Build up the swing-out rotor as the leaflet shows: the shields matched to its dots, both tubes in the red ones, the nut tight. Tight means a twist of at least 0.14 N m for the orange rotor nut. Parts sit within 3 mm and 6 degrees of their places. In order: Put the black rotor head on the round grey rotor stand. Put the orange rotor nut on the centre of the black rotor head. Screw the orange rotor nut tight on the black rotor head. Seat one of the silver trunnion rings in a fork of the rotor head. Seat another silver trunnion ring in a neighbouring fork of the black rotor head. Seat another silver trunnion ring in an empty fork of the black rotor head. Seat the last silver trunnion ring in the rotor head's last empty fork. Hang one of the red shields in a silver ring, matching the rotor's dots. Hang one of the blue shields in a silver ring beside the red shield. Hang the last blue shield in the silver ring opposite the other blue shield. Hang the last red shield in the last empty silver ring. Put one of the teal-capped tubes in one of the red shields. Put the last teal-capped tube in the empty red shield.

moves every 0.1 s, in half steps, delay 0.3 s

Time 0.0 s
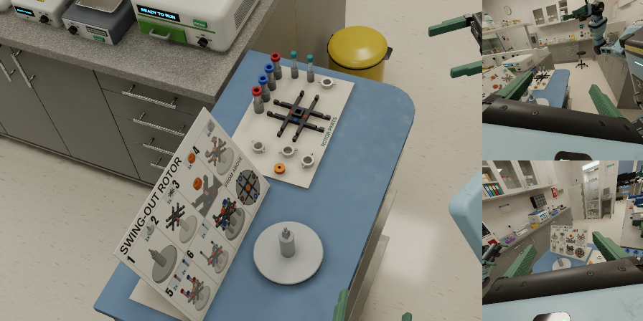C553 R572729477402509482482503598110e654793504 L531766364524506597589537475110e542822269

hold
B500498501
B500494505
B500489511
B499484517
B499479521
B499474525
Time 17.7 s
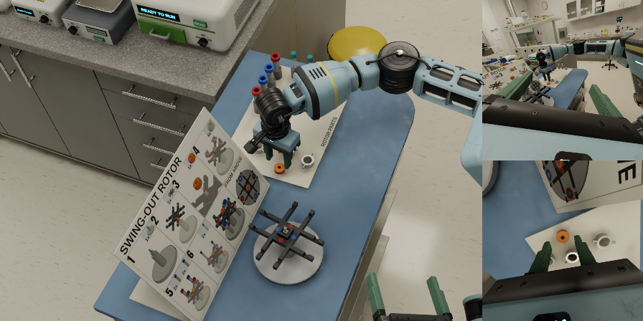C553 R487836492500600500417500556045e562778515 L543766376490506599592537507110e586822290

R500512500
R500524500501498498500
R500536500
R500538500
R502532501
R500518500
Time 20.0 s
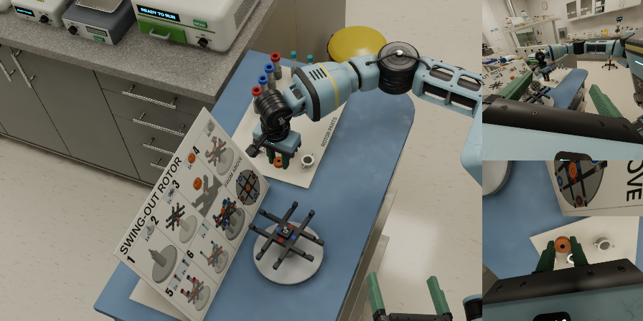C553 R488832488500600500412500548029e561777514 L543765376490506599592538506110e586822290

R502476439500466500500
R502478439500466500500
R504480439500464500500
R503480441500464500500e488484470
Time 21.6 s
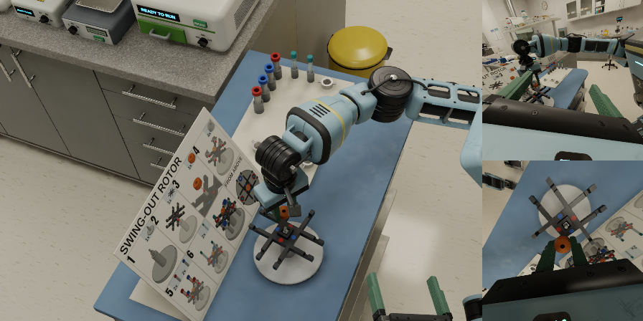C553 R490809435500600501417501444029e550765482 L543766376490506599592537507110e586822290

R500498494500496500500
hold
hold
hold
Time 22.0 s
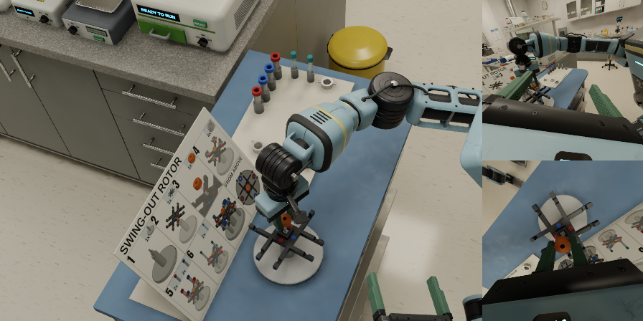C553 R490808431500600501421501438029e550764478 L543766376490506599592537506110e586822290

hold
R500502500
R500508500
R499512502
R499512502
R500510500
R500510500499500502500
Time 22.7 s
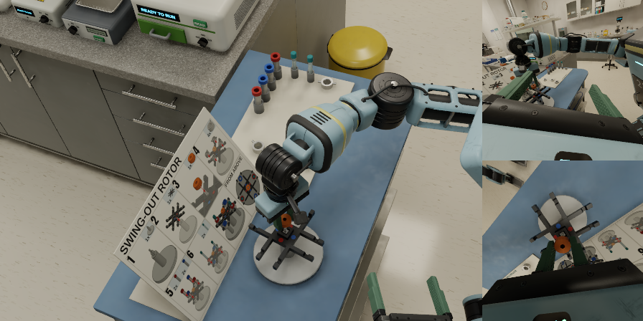C553 R490809431500600501421501438029e550765479 L543766376490506599592537507110e586822290

R500512500
R499512502
R499512502
R500512500
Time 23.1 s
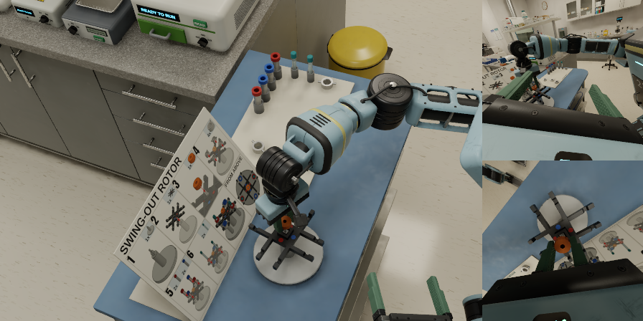C553 R490811431499600500422500438029e550766480 L543766376490506599592537507110e586822290

R500512500
R500510500
R500510500
R500510500
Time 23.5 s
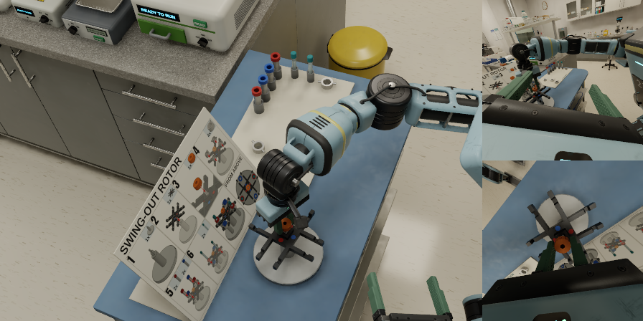C553 R490814431500600500421500438029e550767480 L543766376490506599592537507110e586822290

R500506500
hold
hold
R500502500500534500500
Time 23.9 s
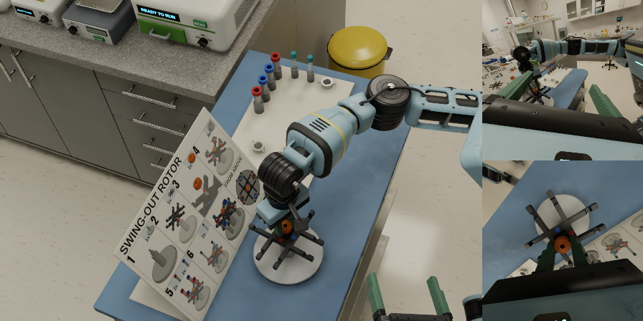C553 R490816431499600500421500438029e550769480 L543766376490506599592538507110e586822290

R500502500500570500500
R500502500500590500500
R500502500498598499500
R500502500498602499500
R500502500500604500500e501492498
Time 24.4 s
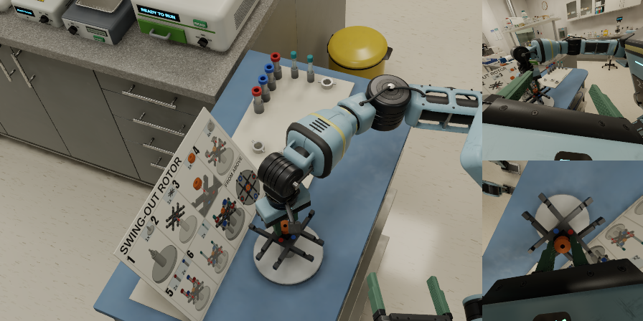C553 R490816431500600501409500459029e550768480 L543766376490506599592537507110e586822290

R500502500500604500500
R500502500500604500500
R500502500500602500500
R500504500498600499500
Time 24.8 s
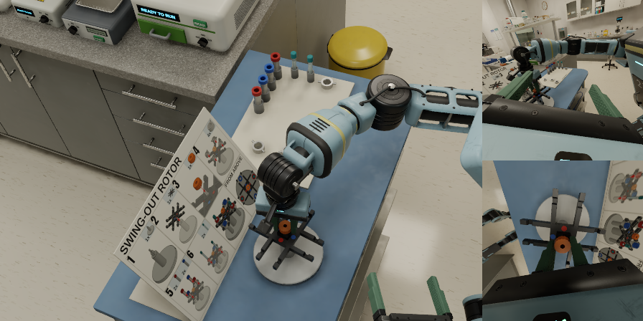C553 R490816431500600501405500533029e550768480 L543766376490506599592537507110e586822290

R500502500498602499500
R500502500500602500500
R500502500498602499500
R500502500498602499500
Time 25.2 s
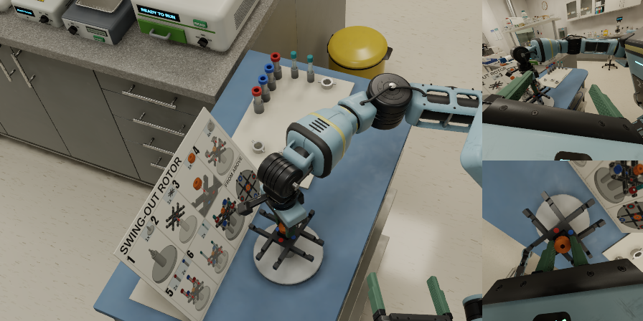C553 R490816431500600501464499593029e550767480 L543766376490506599592538507110e586822290

R500502500500604500500e501490498
R500502500500602500500
R500502500498602499500
R500502500498602499500
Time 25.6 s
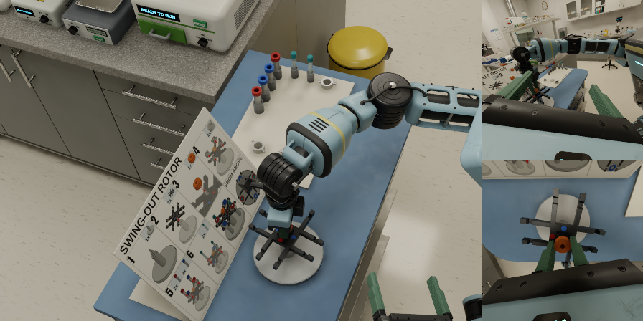C553 R490816431500600500530499595029e550766480 L543766376490506599592537507110e586822290

R500502500498602499500
R500502500500602500500
R500502500500594500500
R500502500500580500500
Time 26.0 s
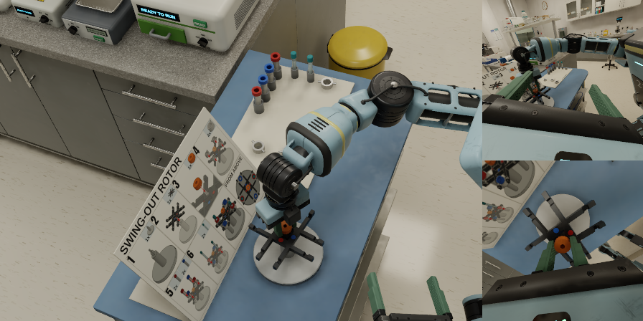C553 R490816431501600500592499539029e550764480 L543765376490506599592538507110e586822290

R500502500500548500500
hold
hold
hold
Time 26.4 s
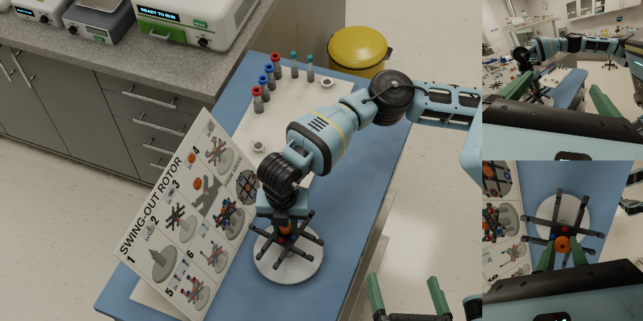C553 R490816431500600500598500480029e550764480 L543766376490506599592538506110e586822290

R500502500500500500510
hold
hold
R500500500
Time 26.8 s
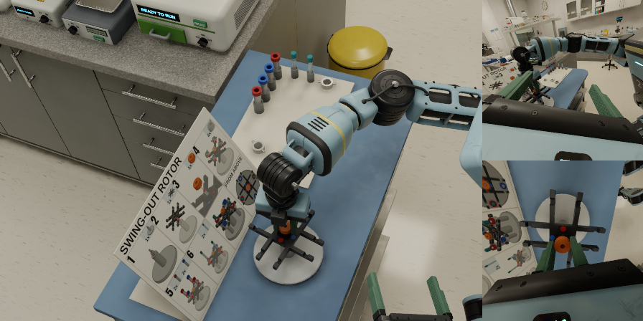C553 R490816431500600500596500472029e550764480 L543766376490506599592537507110e586822290

R500500500500480500500
R500500500500446500500
R500500500500416500500
R499500502500402500500
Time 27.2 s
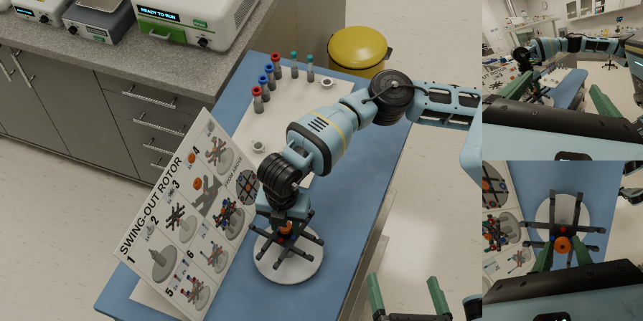C553 R490816431500600500597500478039e550764480 L543765376490506599592537507110e586822290

R499500502500396500500
R500500500500392500500
R500500500500394500500
R500500500500394500500e502500501
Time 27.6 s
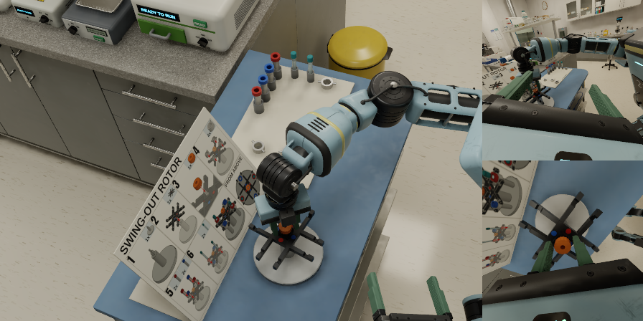C553 R490816431501600500589499546039e550765480 L543766376490506599592537506110e586822290

R500500500500392500500
R500498500500392500500
R500500500500394500500
R500500500499394502500
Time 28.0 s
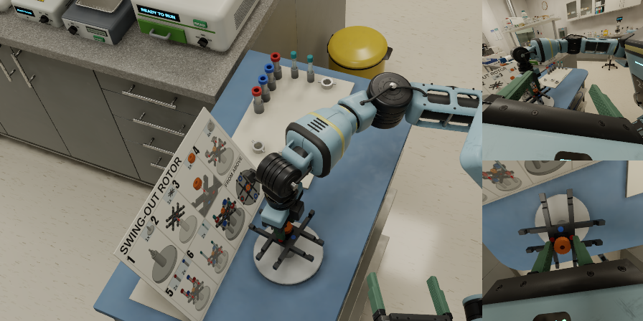C553 R490816431501600500528499596039e550766480 L543765376490506599592538506110e586822290

R500502500499394502500
R500500500500392500500
R500500500500392500500
R500500500500394500500
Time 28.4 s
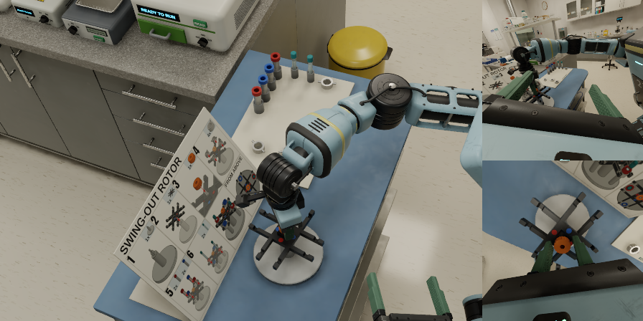C553 R490816431500600500459500591039e550767480 L543766376490506599592537507110e586822290

R500500500500394500500
R500500500500392500500
R500500500500392500500
R500500500500394500500
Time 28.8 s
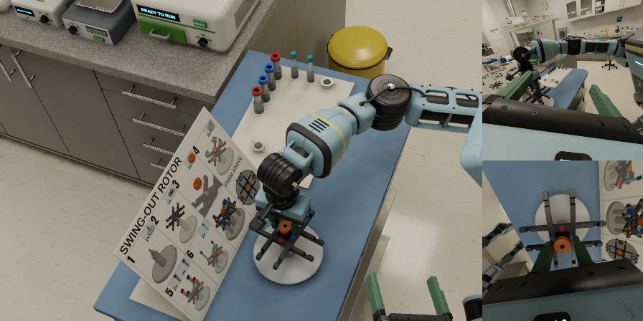C553 R490816431500600501406500534039e550768480 L543766376490506599592537507110e586822290

R500500500500394500500
R500500500500392500500e503496503
R500500500500392500500
R500500500499394502500
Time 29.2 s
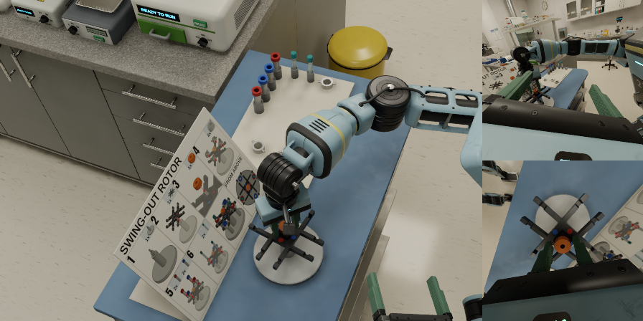C553 R490816431500600500411500455039e549769480 L543766376490506599592537507110e586822290

R500500500500394500500
R500500500500394500500
R499500497500396500500
R500500500500406500500
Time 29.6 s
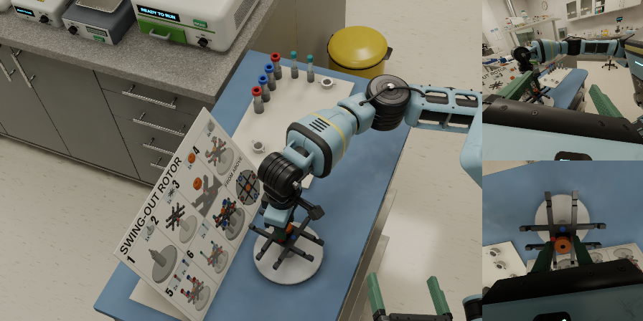C553 R490816431500600500480500402039e549769481 L543765376490506599592538506110e586822290

R500500500500432500500
R500500500500468500500
hold
hold
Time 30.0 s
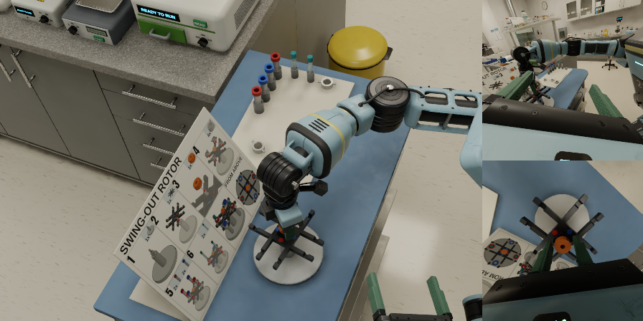C553 R490816431500600500542499409039e549770480 L543766376490506599592537507110e586822290

R500500500500500500485
hold
hold
hold
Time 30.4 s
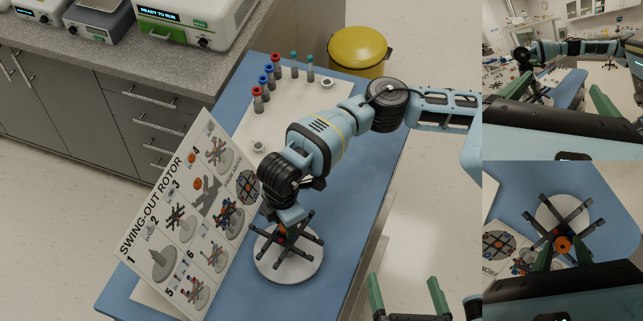C553 R490816431501600500549499413033e549770480 L543766376490506599592537507110e586822290

R500500500500520500500
R500500500500554500494
R500500500500582500500
R500500500500600500500
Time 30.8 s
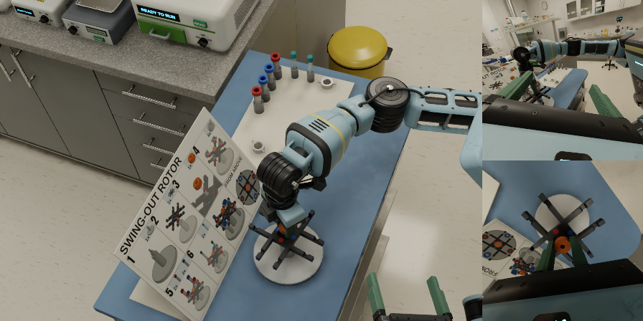C553 R490816431501600500548499412029e549770480 L543766376490506599592537507110e586822290

R500500500500606500500
R500500500500606500500
R500500500500606500500e502490501
R500500500500606500500
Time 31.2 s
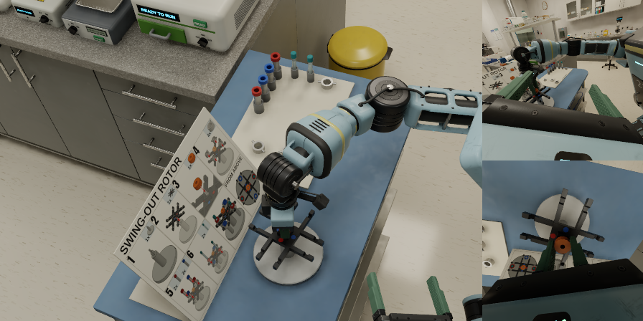C553 R490816431500600500476500403029e549770480 L543766376490506599592537507110e586822290

R500500500500608500500
R500500500500608500500
R500500500500606500500
R500500500500608500500
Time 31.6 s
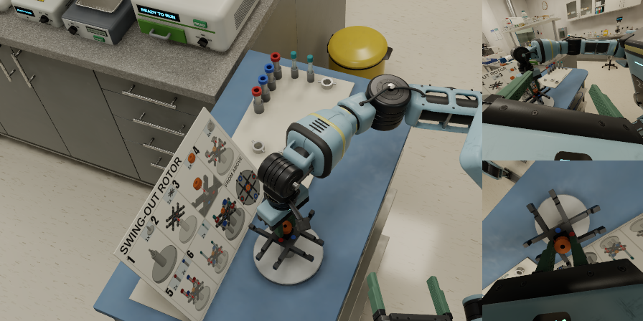C553 R490816431500600500413500451029e549768480 L543766376490506599592537506110e586822290

R500500500500608500500
R500500500498608499500
R500500500498606499500
R500500500500608500500
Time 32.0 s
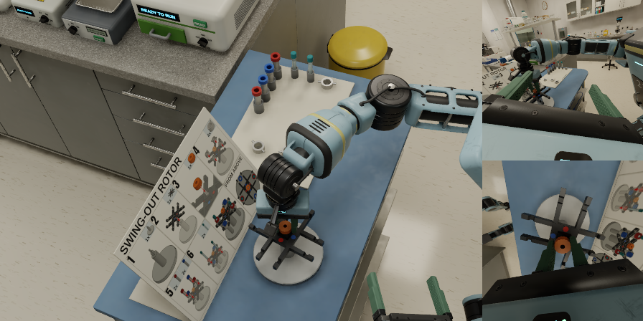C553 R490816431500600501402500519029e550768480 L543766376490506599592538506110e586822290

R500500500500608500500
R500500500500608500500
R500500500500606500500e503490499
R500500500500608500500
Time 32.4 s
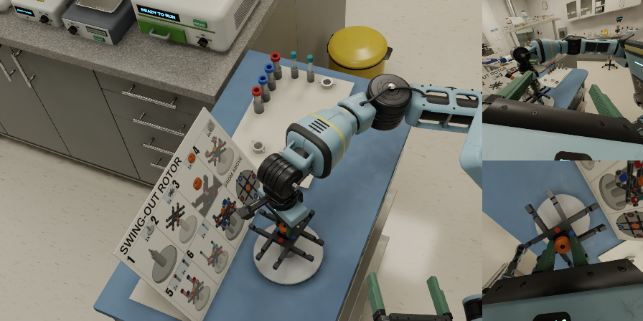C553 R490816431500600501455499589029e550767480 L543766376490506599592537507110e586822290

R500500500500606500500
R500500500500608500500
R500500500498606499500
R500500500498606499500
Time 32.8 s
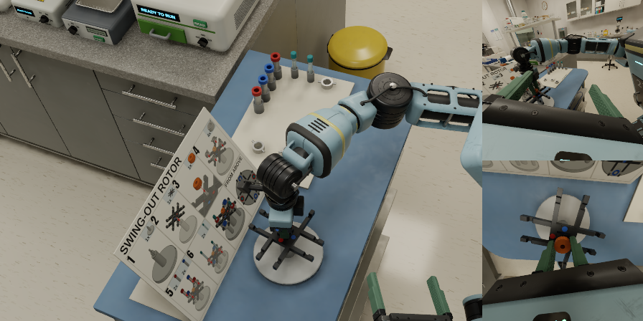C553 R490816431501600501524499597029e550766480 L543766376490506599592538507110e586822290

R500500500500608500500
R500500500500608500500
R500500500500602500500
R500500500500594500500
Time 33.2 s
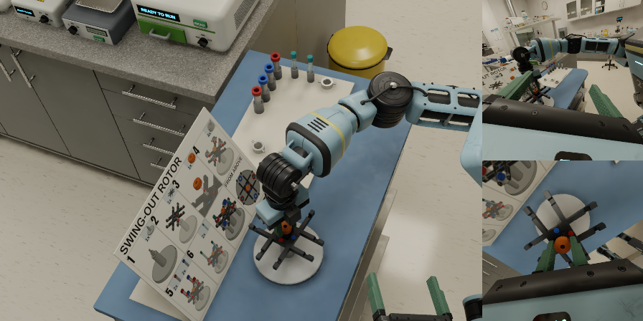C553 R490816431501600500591499541029e550765480 L543766376490506599592537507110e586822290

R500500500500568500500e504490501
R500500500500532500500
hold
hold
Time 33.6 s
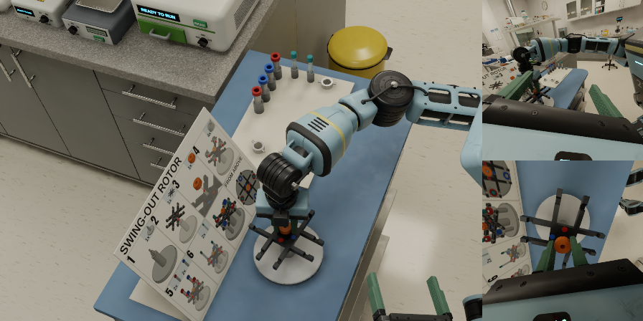C553 R490816431500600500597500476029e550764480 L543766376490506599592537506110e586822290

R500500500500500500511
hold
hold
hold
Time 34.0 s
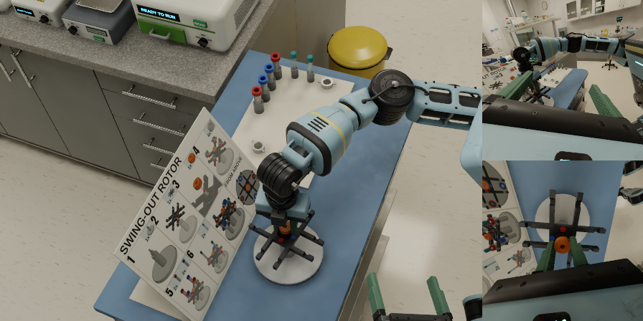C553 R490816431500600500596500472034e550763480 L543766376490506599592537506110e586822290

R500500500500494500500
R500500500500464500500
R500500500500430500500
R500500500500408500500
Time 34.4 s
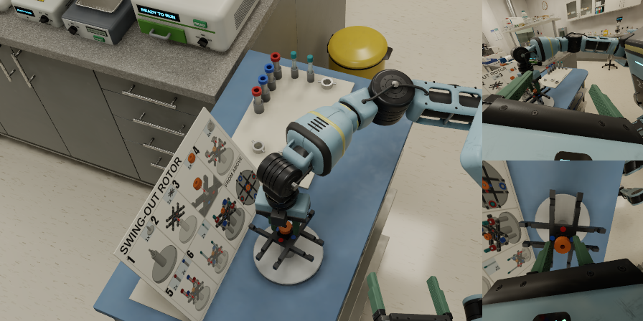C553 R490816431500600500596500473040e550764480 L543766376490506599592538507110e586822290

R499500502500398500500
R499500502500394500500
R500500500500392500500
R500500500500394500500
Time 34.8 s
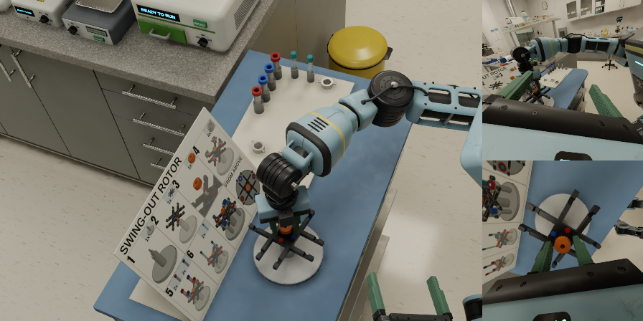C553 R490816431501600500596499527040e550764480 L543766376490506599592537507110e586822290

R500500500500394500500
R500500500499394502500
R500500500499392502500
R500500500500392500500
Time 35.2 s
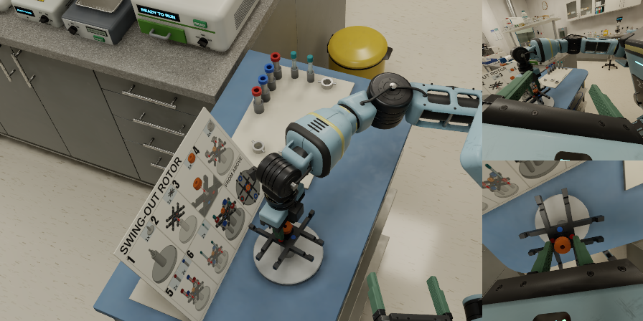C553 R490816431501600500538499593040e550766479 L543766376490506599592537507110e586822290

R500500500500394500500
R500500500500394500500
R500500500500392500500
R500500500500392500500
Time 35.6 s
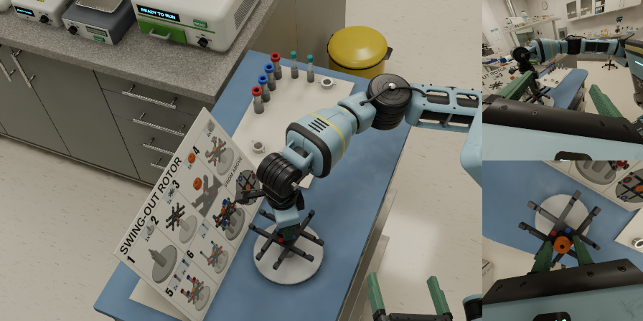C553 R490816431501600500459500591040e550768480 L543766376490506599592537507110e586822290

R500500500500392500500e503498503
R500500500499394502500
R500500500499394502500
R500500500500394500500
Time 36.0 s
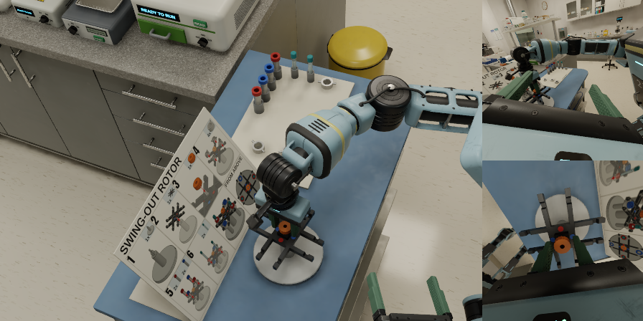C553 R490816431501600501409500542040e549768480 L543766376490506599592537507110e586822290

R500500500502394501500
R500500500500392500500
R500500500500392500500
R500500500500394500500
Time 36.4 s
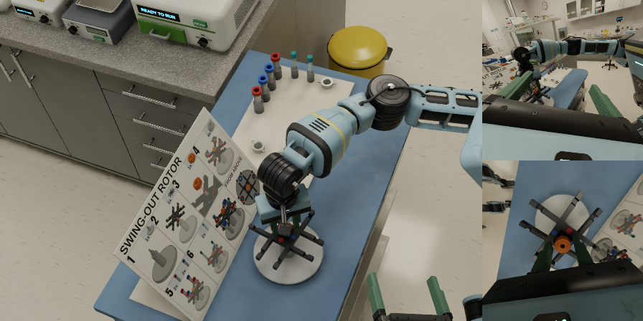C553 R490816431500600500411500455040e549769481 L543766376490506599592537506110e586822290

R500500500500394500500
R500500500500392500500
R500500500500394500500
R500500500500402500500
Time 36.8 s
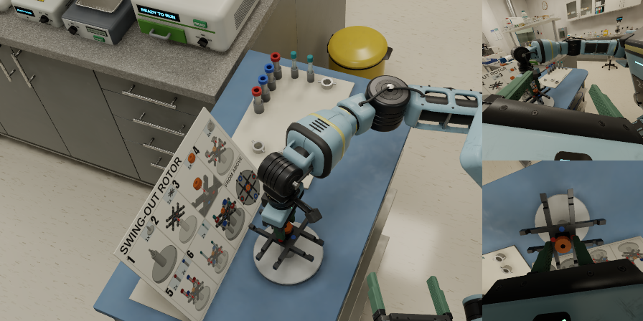C553 R490816431500600500471500404040e549770481 L543766376490506599592537507110e586822290

R500500500502416501500
R500500500502450501500
hold
R500500500500498500500
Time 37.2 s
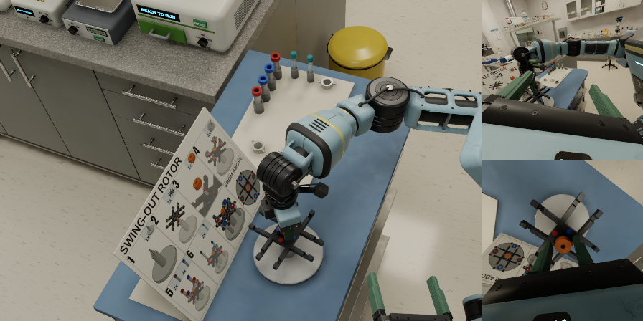C553 R490816431500600500542500409040e549770480 L543766376490506599592537507110e586822290

R500500500500500500483
hold
hold
hold
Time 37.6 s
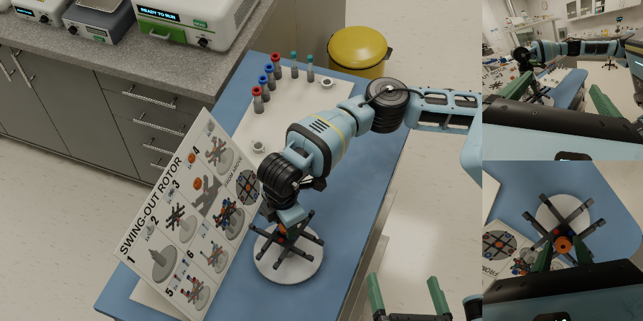C553 R490816431500600500549500413031e549770480 L543766376490506599592537507110e586822290

R500500500500506500500
R500500500500536500500
R500500500500570500490e502490501
R500500500500592500500
